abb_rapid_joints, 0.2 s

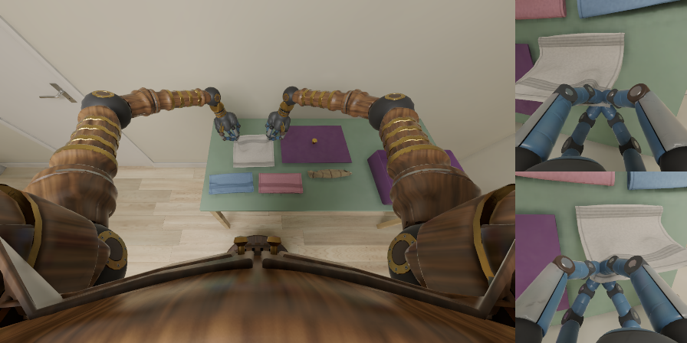R joints 26 76 -111 67 101 -59 -9, 766 -84 968, -8 26 -96, 70 70 13, 4, tips 0 -13 176, 10 -4 174, -2 11 174, -13 2 176. L joints 30 79 -115 69 104 -57 -12, 763 140 967, -7 -26 -96, -71 69 -13, 4, tips 0 13 175, 10 3 173, -2 -11 174, -12 -2 175. Torso joints 560. Base. Head 0 62. Camera 105 1 1785, 46 0 -89, 0 -100 0
T_ROB_R: MoveAbsJ [25.7,76.2,-110.6,66.8,100.5,-59.0,-8.7], vmax, fine, tool0;
T_ROB_R: g_MoveTo 4.0;
T_ROB_R: Set_thumb [0.0,-13.1,175.7];
T_ROB_R: Set_index [10.5,-3.7,173.8];
T_ROB_R: Set_middle [-1.5,10.6,174.2];
T_ROB_R: Set_ring [-12.6,1.8,175.8];
T_ROB_L: MoveAbsJ [30.1,78.6,-114.8,68.9,104.3,-56.9,-11.6], vmax, fine, tool0;
T_ROB_L: g_MoveTo 4.4;
T_ROB_L: Set_thumb [0.0,12.6,175.1];
T_ROB_L: Set_index [10.5,2.9,173.3];
T_ROB_L: Set_middle [-2.0,-11.3,174.3];
T_ROB_L: Set_ring [-12.4,-1.8,174.6];
Set_torso [560.5];
Set_base [0.0,0.0,0.0];
Set_head [0.0,62.1];

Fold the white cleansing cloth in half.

T_ROB_R: MoveAbsJ [24.4,75.2,-110.2,63.6,100.9,-59.1,-10.6], vmax, fine, tool0;
T_ROB_R: g_MoveTo 0.0;
T_ROB_R: Set_thumb [0.0,0.0,167.1];
T_ROB_R: Set_index [-8.4,0.1,160.9];
T_ROB_R: Set_middle [0.1,-8.6,161.0];
T_ROB_R: Set_ring [9.0,-0.1,160.8];
T_ROB_L: MoveAbsJ [28.7,77.9,-115.0,65.7,105.3,-56.6,-13.5], vmax, fine, tool0;
T_ROB_L: g_MoveTo 0.0;
T_ROB_L: Set_thumb [0.0,-0.3,167.0];
T_ROB_L: Set_index [-7.1,0.5,161.5];
T_ROB_L: Set_middle [-0.1,7.5,161.8];
T_ROB_L: Set_ring [7.6,0.1,162.2];
Set_torso [561.7];
Set_base [0.0,0.1,0.0];
Set_head [0.1,62.1];
